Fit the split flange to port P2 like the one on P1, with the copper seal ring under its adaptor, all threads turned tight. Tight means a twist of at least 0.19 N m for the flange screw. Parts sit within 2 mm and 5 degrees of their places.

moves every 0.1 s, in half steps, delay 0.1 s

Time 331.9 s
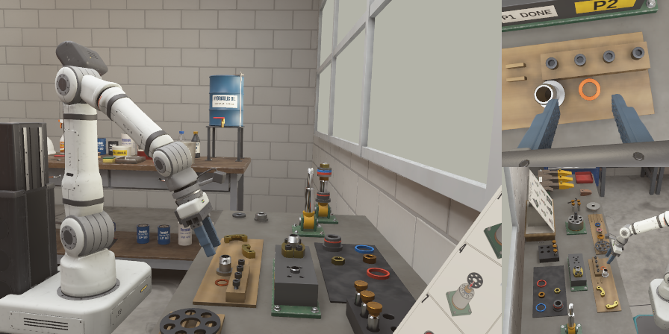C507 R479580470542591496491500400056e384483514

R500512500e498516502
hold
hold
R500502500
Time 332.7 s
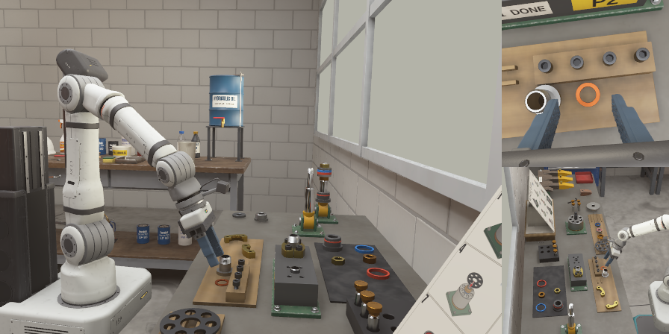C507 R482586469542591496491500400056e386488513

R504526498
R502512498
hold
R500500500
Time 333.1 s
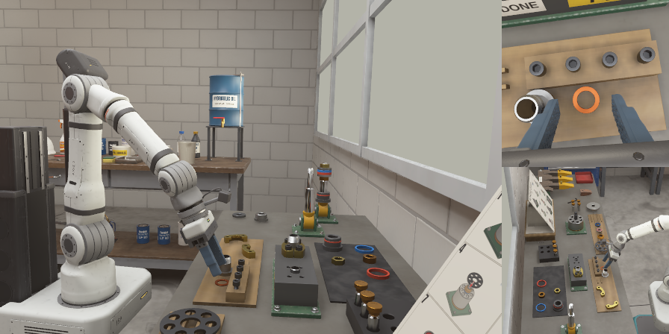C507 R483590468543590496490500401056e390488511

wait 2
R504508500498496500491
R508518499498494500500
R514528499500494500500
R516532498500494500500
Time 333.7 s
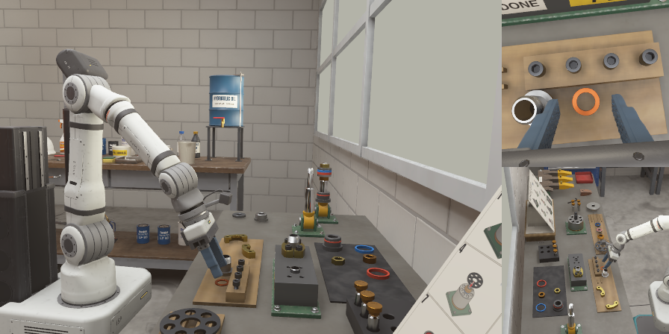C507 R484592468543590496492499400052e391488510

R514528499
R508518499
R504508502
R502504502
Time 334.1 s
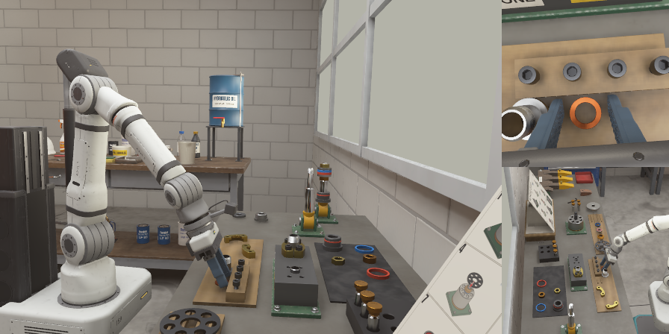C507 R487598468543590497495499400047e397488507

R502504500500500500479
hold
hold
R500504500
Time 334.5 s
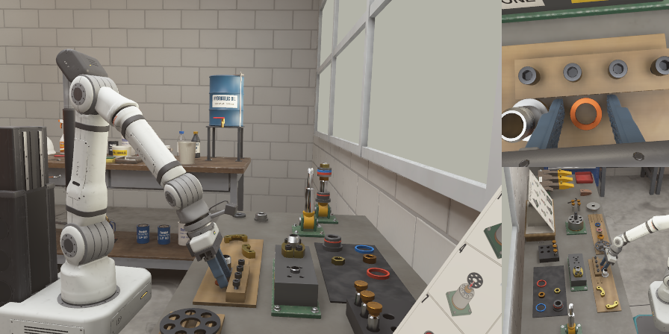C507 R487598468543590497495500400041e397488507

hold
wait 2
R500504500500500500490
hold
hold
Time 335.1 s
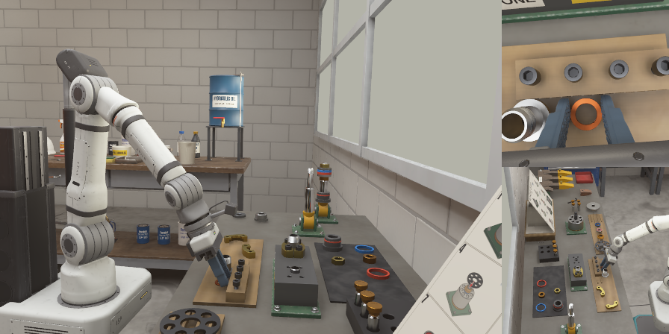C507 R487598468543590498495500400033e397488507

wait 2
R500492500
R500476498
R510442497500502500500
R521416494500506500500
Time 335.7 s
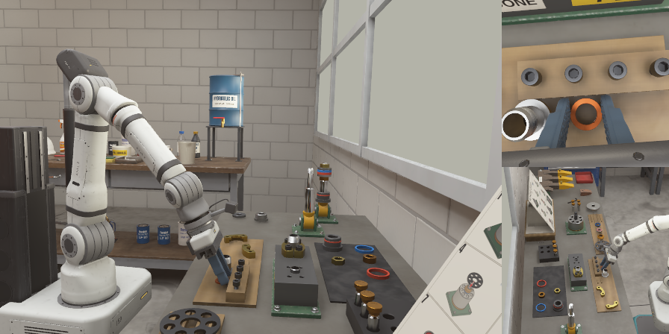C507 R487596468543590498495500400033e396488507

R545410487500508502500
R568420479500510500500
R590440472500510500500
R599456471500510500500
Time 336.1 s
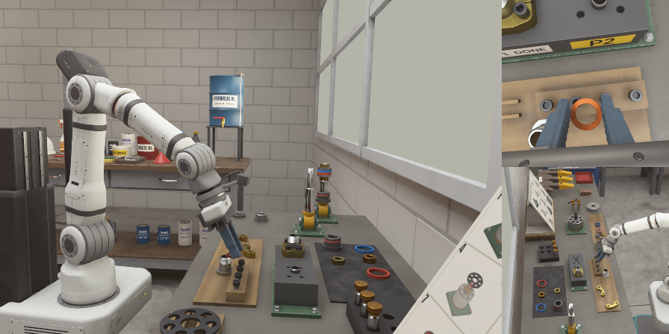C507 R496578465542591495489500401033e395488508

R605474469500512500500
R605488467500512498500
R594506472500508498500
R576520478500506498500
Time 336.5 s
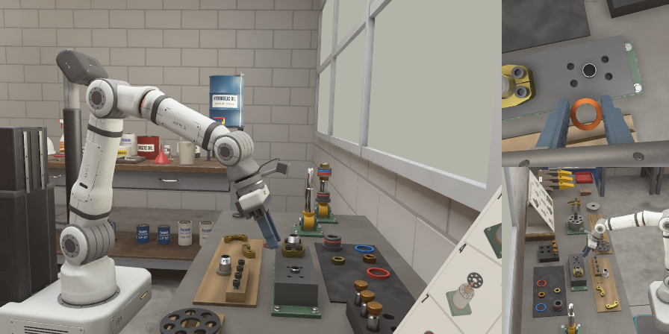C507 R517572459541591492481500402033e412492501

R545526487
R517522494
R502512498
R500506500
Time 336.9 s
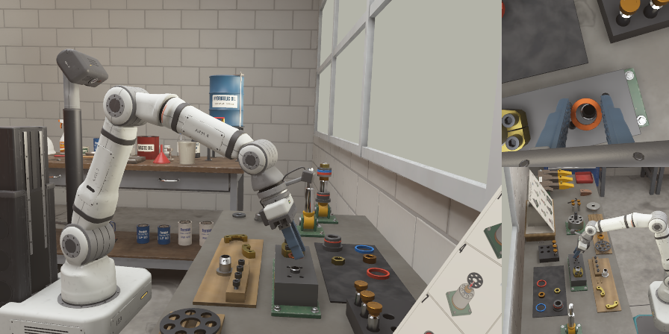C507 R528576456542590491478500402033e422495497

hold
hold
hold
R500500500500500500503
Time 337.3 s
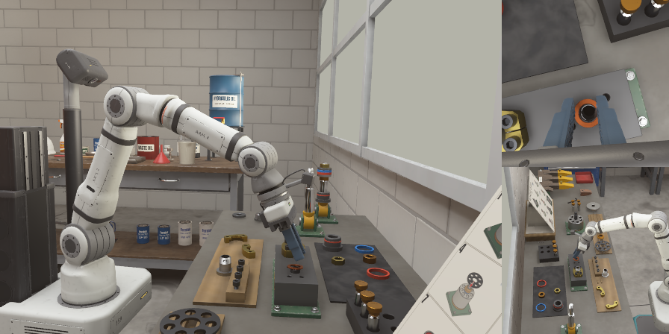C507 R528577456542590491478500402023e422495497

hold
R500500500500500500524
hold
hold
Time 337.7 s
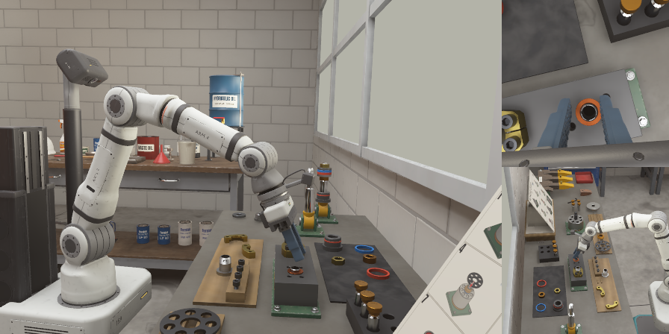C507 R528577456542590491478500402035e422495497

hold
hold
R498504498
R498512498
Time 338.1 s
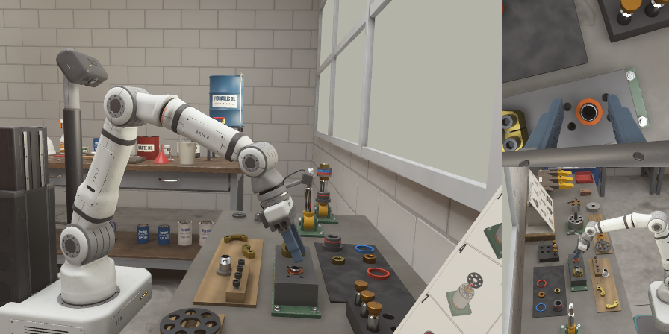C507 R528577456542590491479500402047e422495497

R498522496
R500532496
R500532498
R498522500
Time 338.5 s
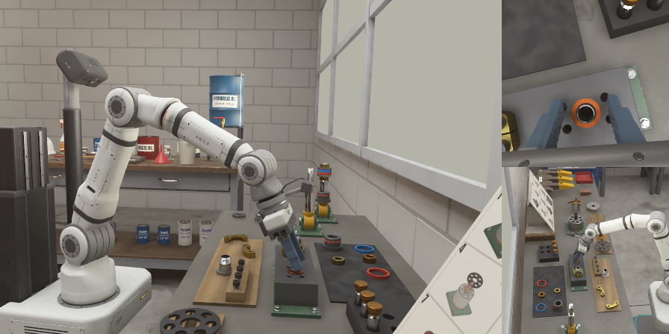C507 R528583455542590491478500402047e424496496

R498510500
R500506500
hold
R500502500500500500479
hold
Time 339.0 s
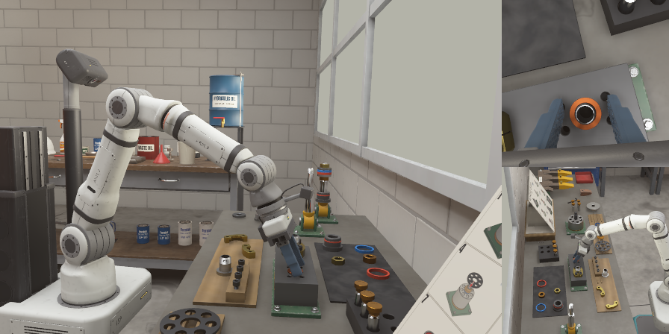C507 R528585455542590491479500402047e424496496

hold
hold
hold
hold
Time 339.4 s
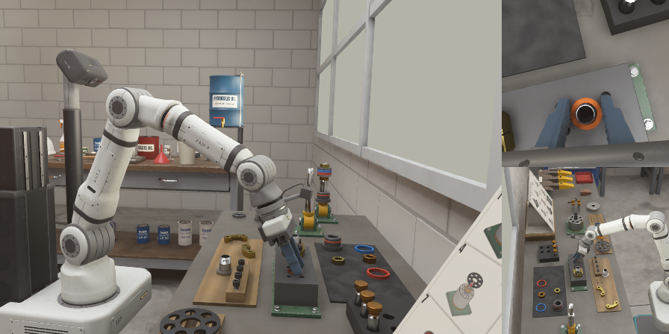C507 R528585455542590491479500402033e424496496

hold
R500500500500500500490
R500498500
R500494500
hold
R500496500
hold
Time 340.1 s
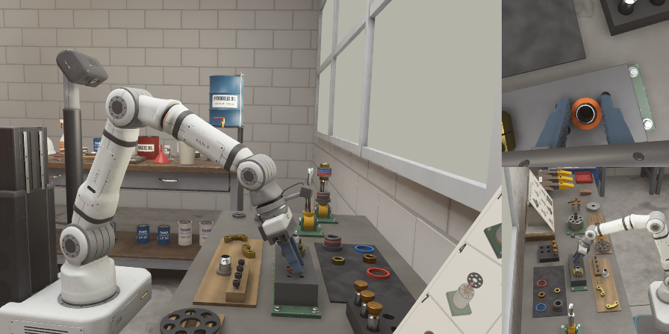C507 R528584455542590491479500402033e424496496

R500502500
R500504500
R500506500
R500504500
hold
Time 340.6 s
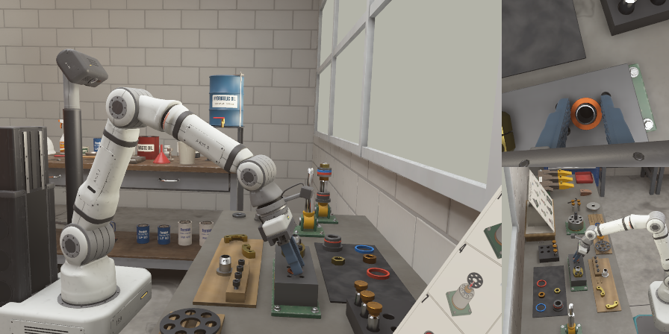C507 R528585455542590491479500402033e424496496

hold
R500502498500500500511
hold
hold
hold
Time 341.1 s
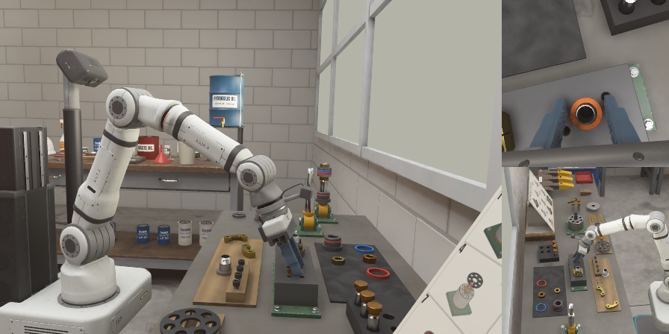C507 R528585455542590491479500402043e424496496

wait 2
R498490500
R488478505
R462466522500502500500
R434464541500504500509
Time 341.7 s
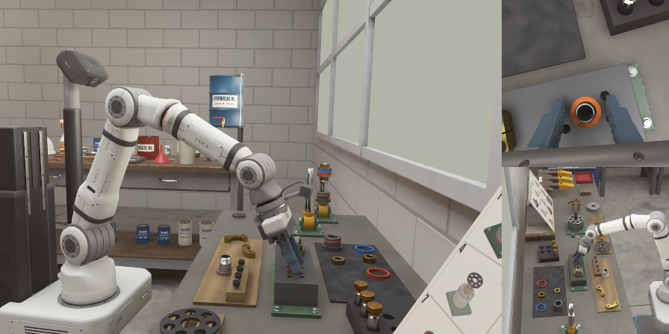C507 R527583456542590491478500402044e423496496

R417472553500504500500
R409484556500506502500
R408494558500506502500
R406500562500506502500
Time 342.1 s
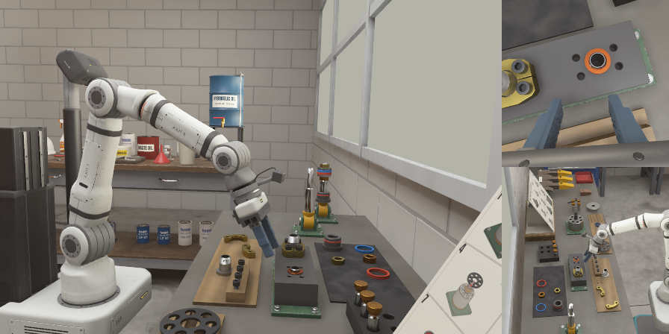C507 R511577465542590489475500403053e406490504

R406506560502506502500
R410512558502506502500
R421518553
R436524543500502500500
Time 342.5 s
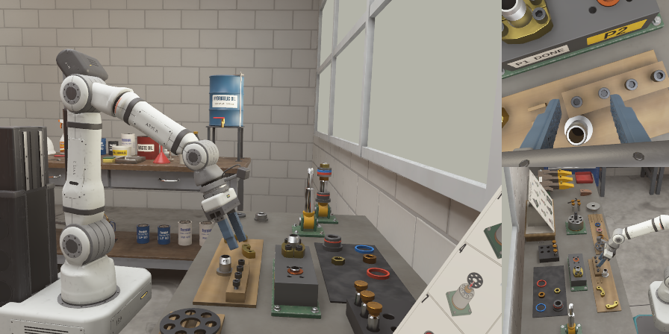C507 R491578478541591488471500404053e386488513

R461526526500502500500
R480524516
R495516507
R498508500
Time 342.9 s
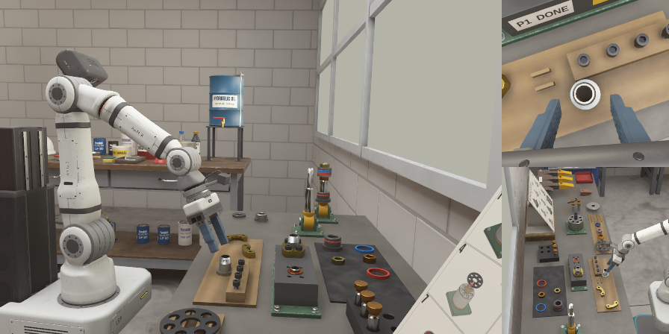C507 R482583484541590487470500405053e378488515

hold
hold
hold
R504506500500500500491
R508514499
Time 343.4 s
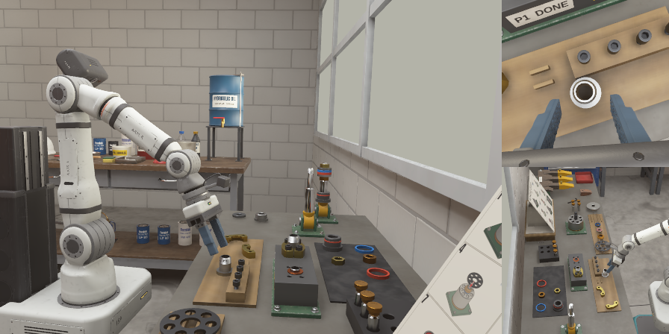C507 R481584484540591487470500405053e378488515

R514526497
R517534494
R515532494
R512526497
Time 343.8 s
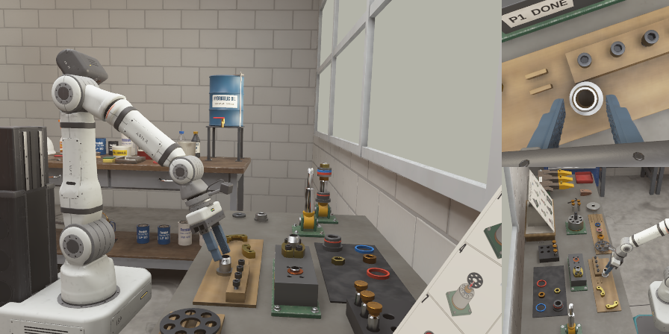C507 R484589484540591487470500405044e383488513

R508516497
R506512497
hold
R500502500
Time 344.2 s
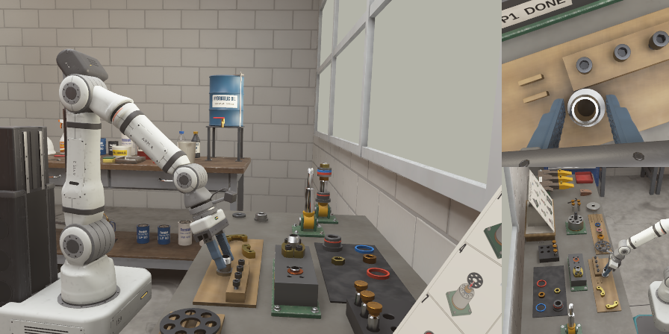C507 R486593483540591487470500405044e388488512

R500500500500502500475
hold
hold
hold
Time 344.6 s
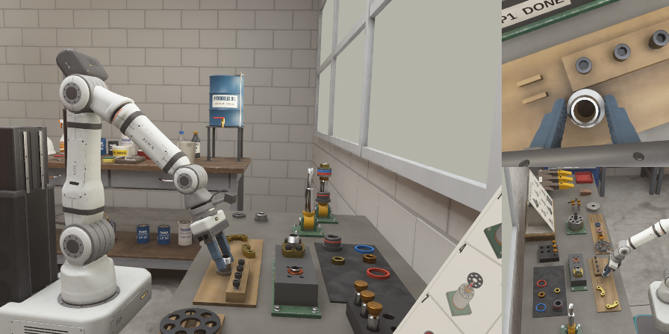C507 R486594483540591487469500405036e388488512

hold
hold
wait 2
R500488500
R502472500
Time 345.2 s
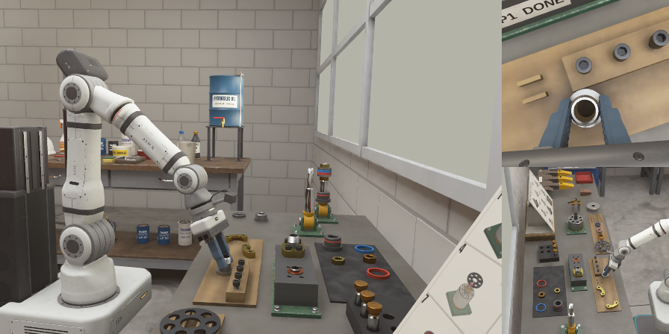C507 R486594483540591487469500405029e388488512

R513440493500498500500
R530416481500496500500
R554416462500496500500
R575432448500494500500
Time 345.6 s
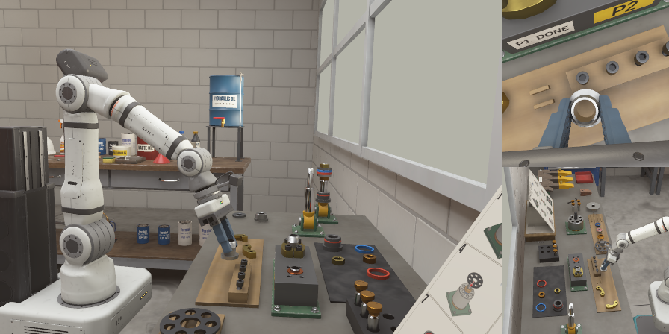C507 R490580480540591487470500404029e385488513

R590452438500494500500
R594466436500494498500
R595482433500494498500
R596494435500494498500
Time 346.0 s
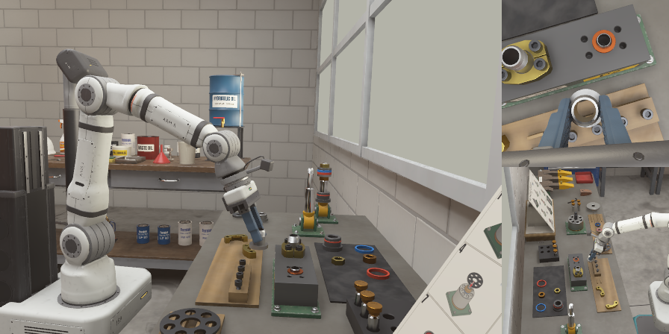C507 R509571468540591490475500403029e400489507

R584510441
R567520453498498498500
R541524471
R519522488
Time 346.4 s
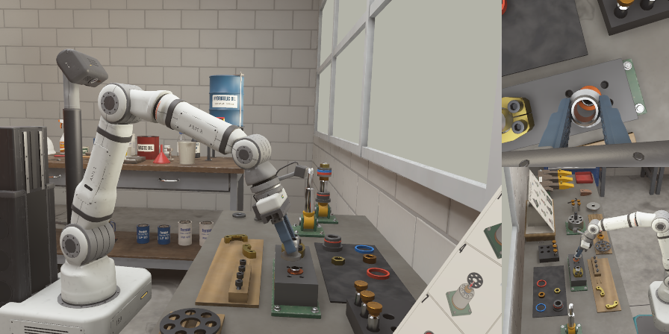C507 R525574456541591491477500403029e418494499

R504512498
R498504500
R498500502
hold
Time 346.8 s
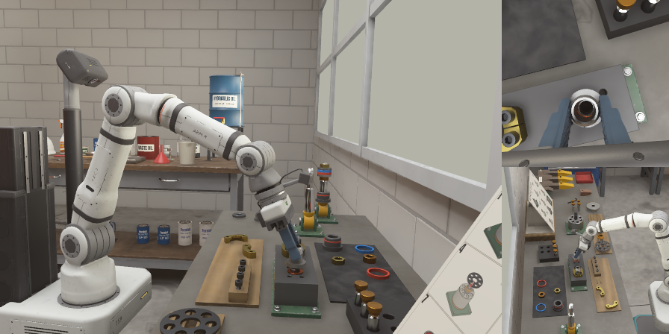C507 R527577456541591490477500403029e421495497

hold
hold
R500504500
R498510498
R498512498
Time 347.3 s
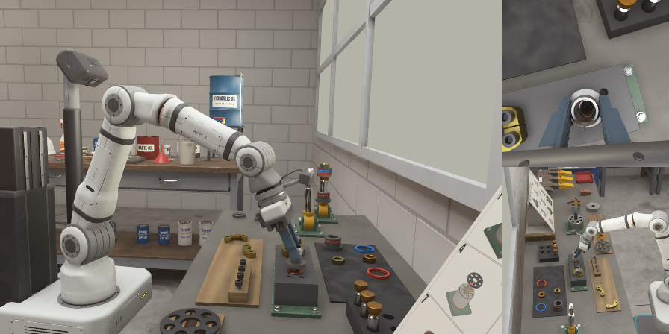C507 R527578456541591490477500403029e421495497

R498512500
R500510502
R500506502
R500502500
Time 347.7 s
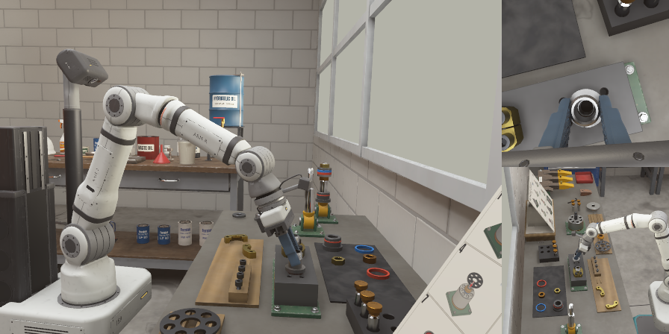C507 R527580456541591490477500403029e422495497

hold
hold
R500500500500500500513
hold
hold
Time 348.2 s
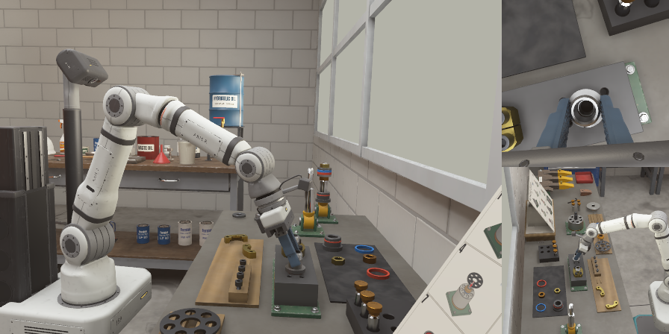C507 R527580456541591490477500403036e422495497

hold
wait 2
R498488500
R494470503500496500500
R484442520500484500500
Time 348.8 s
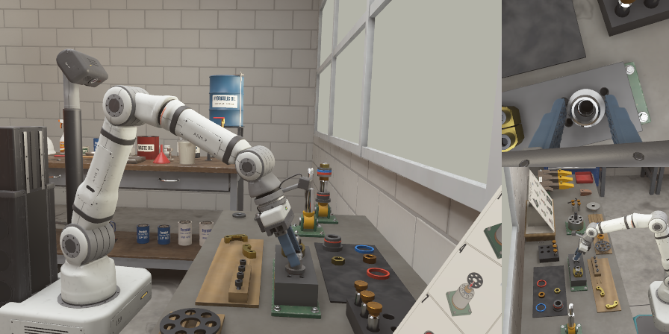C507 R526579456541591490478500403042e422495497

R472422543500470500500
R464426576500454500500
R459444601500440500540
R458466611500432502540
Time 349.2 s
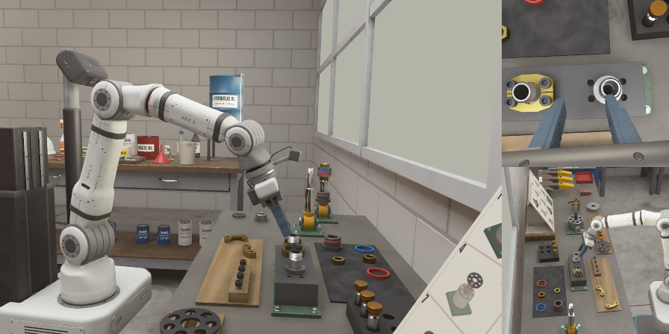C507 R520565467542591501503500400042e413492501

R458478611500430502540
R461492607500428500540
R461498605502428500540
R461504601502428502500
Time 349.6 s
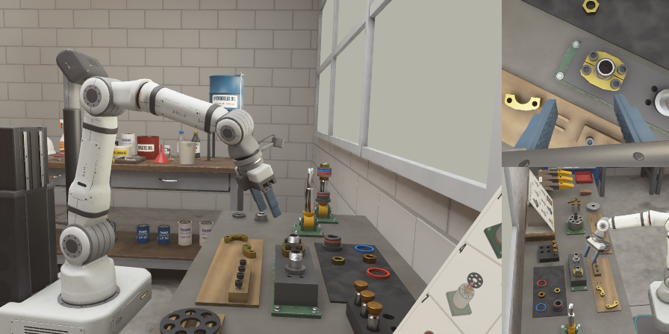C507 R511560490537591521552499414065e404489506

R462510599500428502500
R462518597500428500500
R460522597500428500500
R460528597500428500500
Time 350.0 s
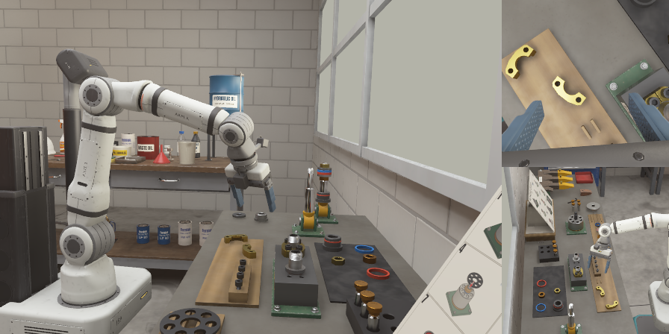C507 R503563511521591536587500451091e402489509

R460538597500428502500
R460552595500430502500
R461564591502432500500
R468570576502444500500
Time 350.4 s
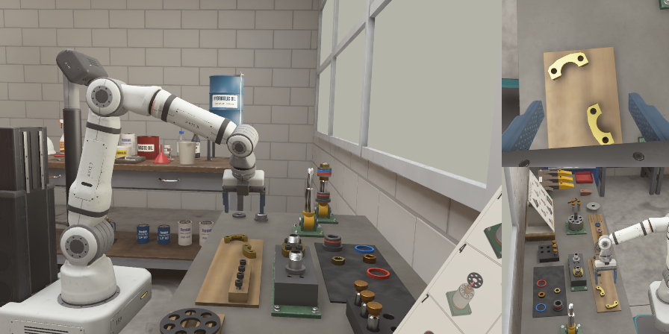C507 R494572531499591541600500501091e405489511

R478570555500458500500
R487556532500472500500
R492538517500484500500
R497518506500494500500
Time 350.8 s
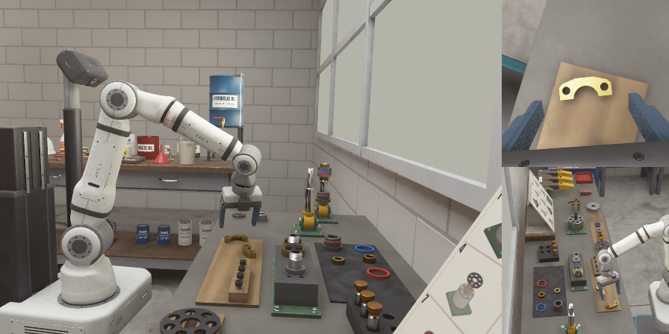C507 R490585541488591540596500530091e413491513

R498508502500498500500
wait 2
R500500500
hold
R500502500500500500493
R500506502
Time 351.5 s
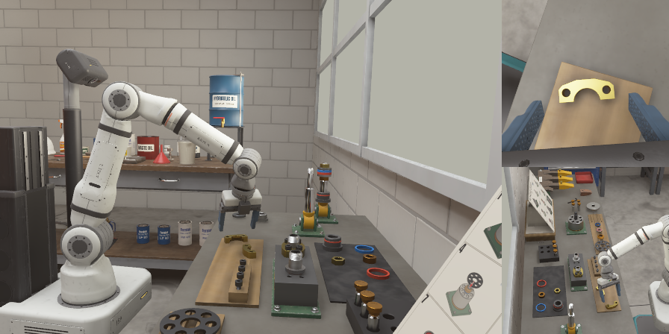C507 R490587542487591540595500531091e414491514

R501514506
R497528510
R498538514
R498534514
